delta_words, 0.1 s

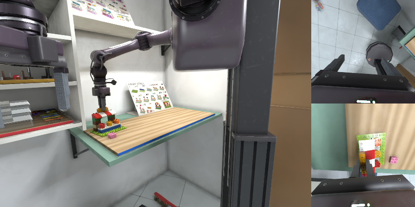R -311 168 851, -1 100 0, 78 1 -62, 14. L -205 49 252, 0 100 0, 19 0 98, 110. Base. Camera 308, -1 17 98, 100 4 0

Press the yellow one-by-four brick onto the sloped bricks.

R right 1 down 9 near 1 tipaway 0 close 14 L right 0 B500500500
